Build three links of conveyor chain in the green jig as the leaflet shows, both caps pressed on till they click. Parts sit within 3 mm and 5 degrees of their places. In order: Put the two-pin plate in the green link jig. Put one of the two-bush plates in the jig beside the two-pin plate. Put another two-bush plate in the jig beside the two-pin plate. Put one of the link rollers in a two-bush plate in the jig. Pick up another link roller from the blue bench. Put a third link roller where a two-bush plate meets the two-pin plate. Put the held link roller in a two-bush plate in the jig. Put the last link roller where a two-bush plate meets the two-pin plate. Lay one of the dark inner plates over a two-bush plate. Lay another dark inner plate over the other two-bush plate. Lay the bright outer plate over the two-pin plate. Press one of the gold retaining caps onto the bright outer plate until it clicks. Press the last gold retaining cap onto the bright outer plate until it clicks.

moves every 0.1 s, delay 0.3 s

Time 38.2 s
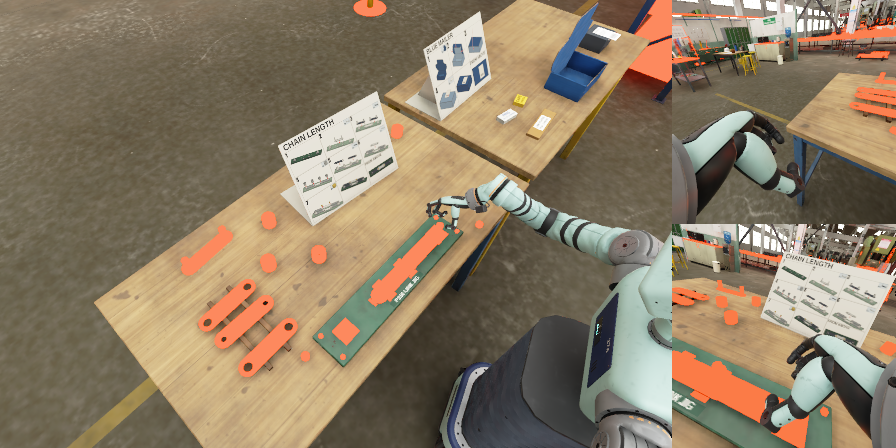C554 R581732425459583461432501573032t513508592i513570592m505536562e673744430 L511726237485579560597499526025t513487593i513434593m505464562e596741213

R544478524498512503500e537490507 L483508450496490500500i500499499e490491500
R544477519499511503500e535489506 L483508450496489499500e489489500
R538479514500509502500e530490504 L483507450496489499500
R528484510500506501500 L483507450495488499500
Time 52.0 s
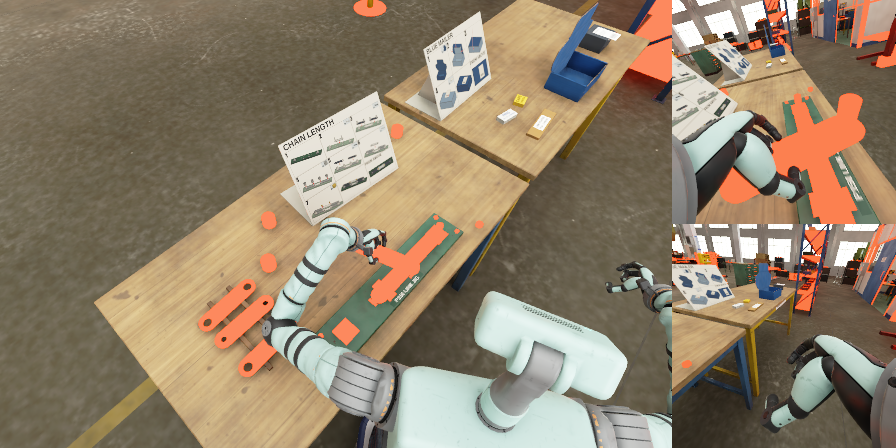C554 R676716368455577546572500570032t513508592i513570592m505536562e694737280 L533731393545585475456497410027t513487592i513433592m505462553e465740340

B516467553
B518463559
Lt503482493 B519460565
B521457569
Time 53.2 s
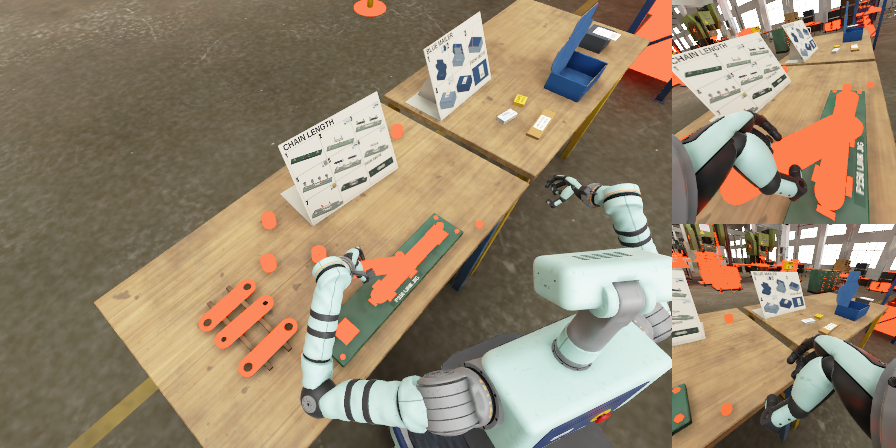C554 R654716438437576514522500598032t513508592i513570592m505536562e717737371 L521731380552586504512497401027t515487592i513432592m505462553e491740300

L499498498500500499500 B524452578
B523454575
Lt499483493i503519493 B522456572
B520459567
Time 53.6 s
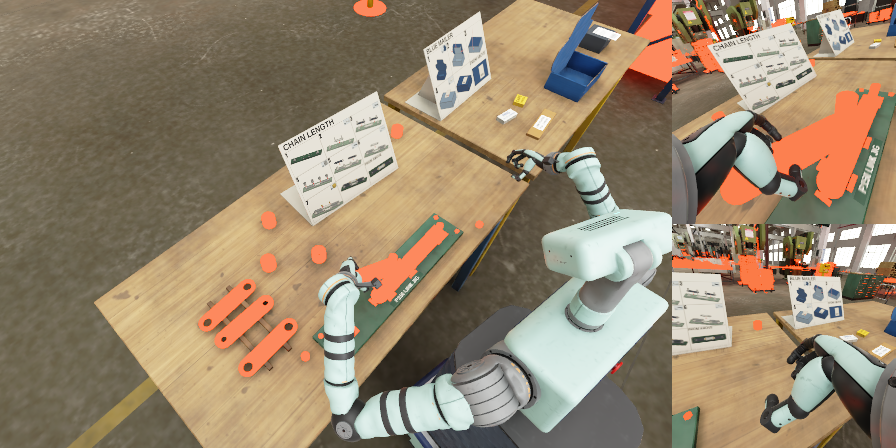C554 R630716465436576496494500600032t513508592i513570592m505536562e708737423 L518731373549585518539497408027t515487592i513432592m505462553e514740286

B519462562
B518465557
B516468552
B513472545
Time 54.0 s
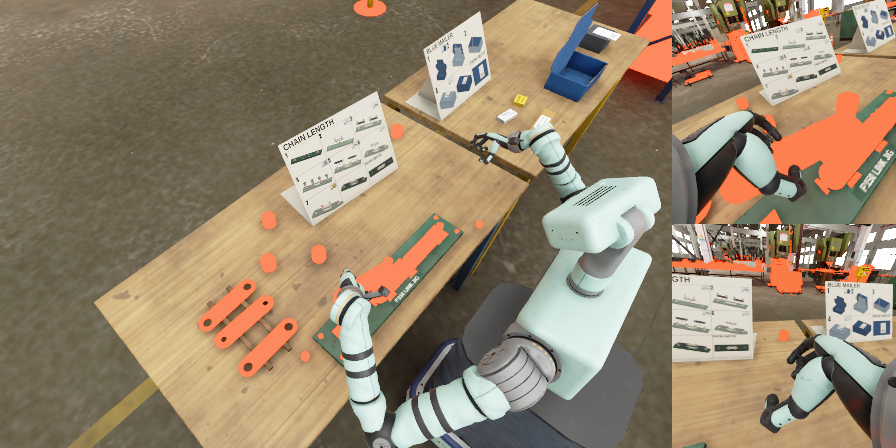C554 R608716480438576483473500596032t513508592i513570592m505536562e692737455 L518731366544585528557497418027t514487592i513432592m505462553e532740281

B511476539
B509480532
B507485524
L500497498 B504490516
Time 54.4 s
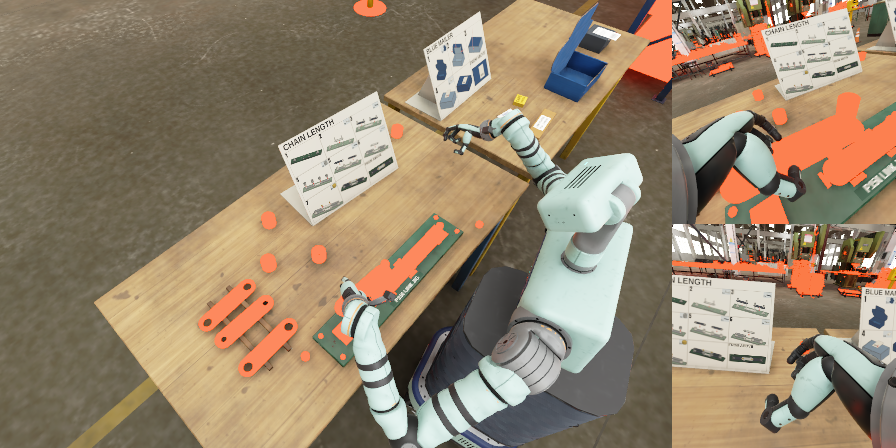C554 R591716487441576474460500591032t513508592i513570592m505536562e678737475 L518731362540585534569497427027t513487592i513432592m505462553e544740279

L500497498 B502494508
hold
hold
hold
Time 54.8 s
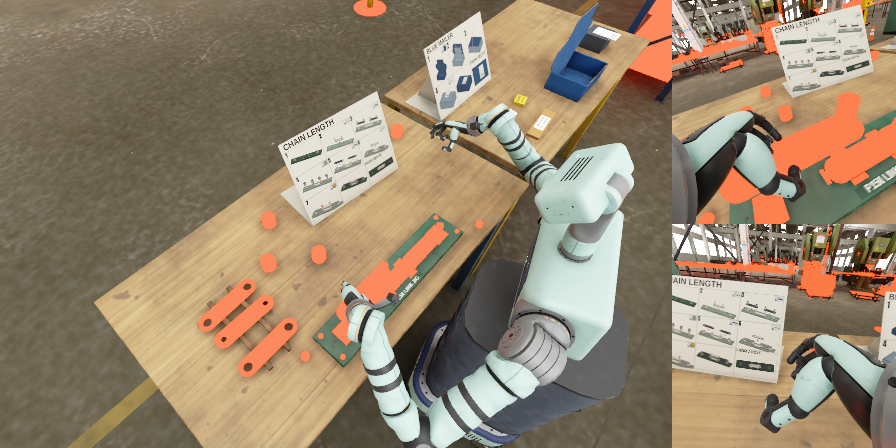C554 R584717490442576471455500589032t513508592i513570592m505536562e672737481 L518731360538585536572497431027t513487592i513432592m505462553e548740279

hold
hold
hold
hold
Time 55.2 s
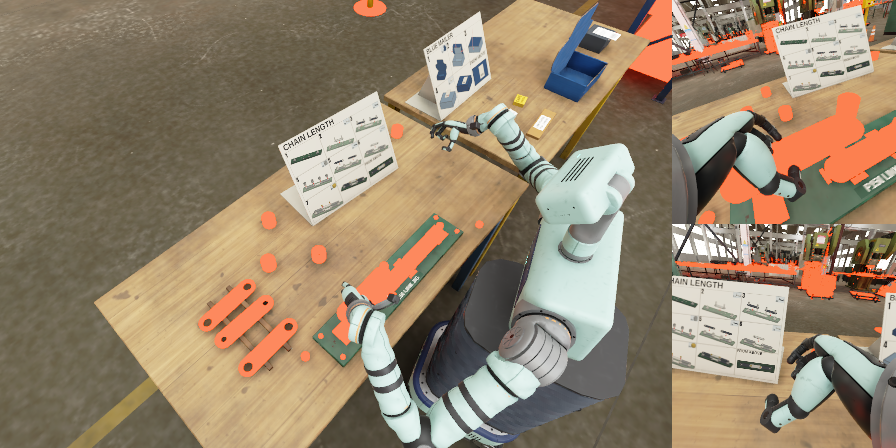C554 R584716489442576471455500589032t513508592i513570592m505536562e672737482 L518731360538585536572497431027t513487592i513432592m505462553e549740279

hold
L502498496502501500500
L502499493503502499500
L502504495
L501509498
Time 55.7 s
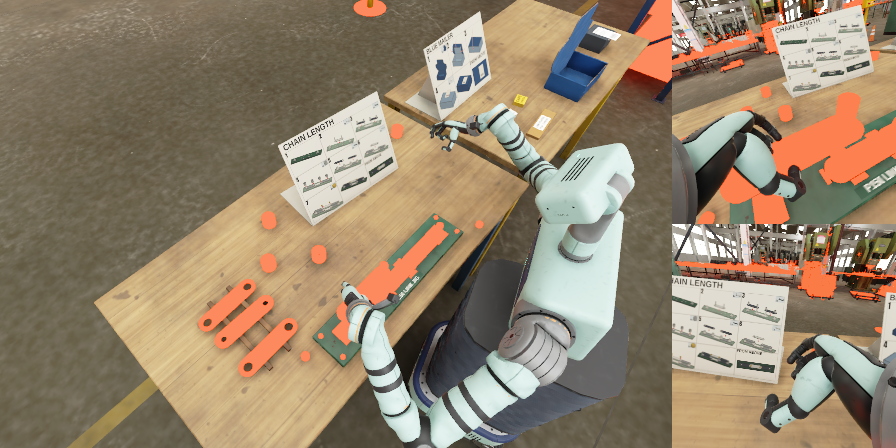C554 R584716489442576471455500589032t513508592i513570592m505536562e672737482 L518731360538585536572497431027t513487592i513432592m505462553e549740279

L501512499
L501512500
L501511500
L502509499e507510505
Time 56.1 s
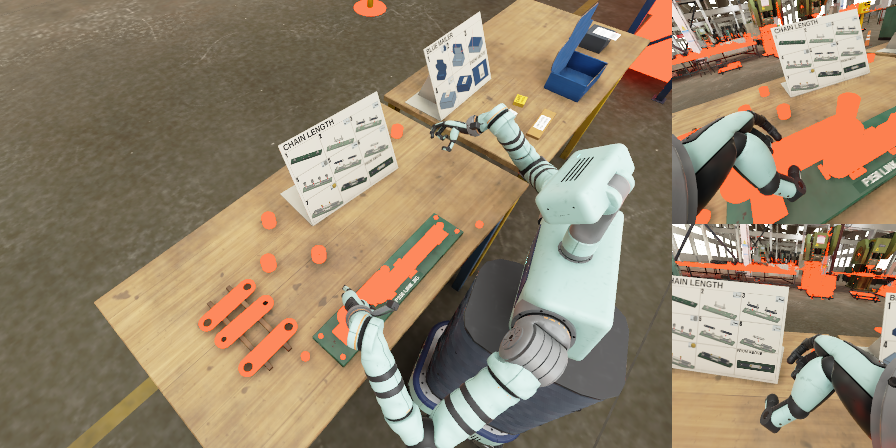C554 R584716489442576471455500589032t513508592i513570592m505536562e672737482 L518735359539584537571498430027t513487592i513432592m505462553e552744279

L501505498
hold
L501497500
hold
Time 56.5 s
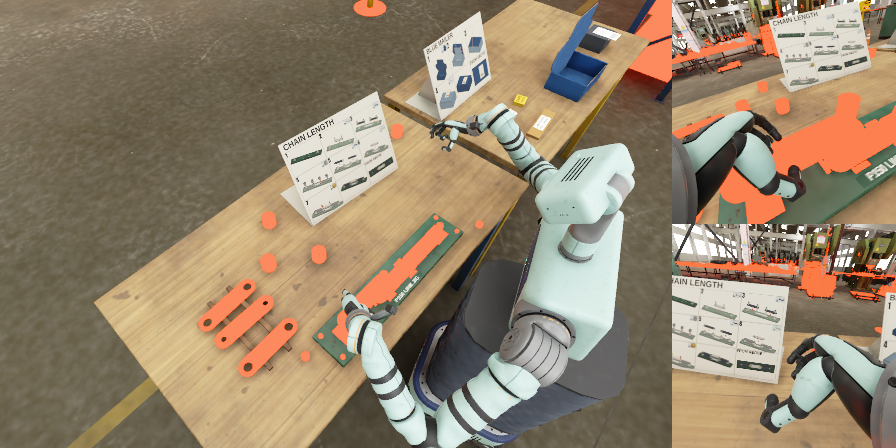C554 R584716489442576471455500589032t513508592i513570592m505536562e672737482 L518741359539584537571498430027t513487592i513432592m505462553e555747280

hold
hold
L501497500
hold
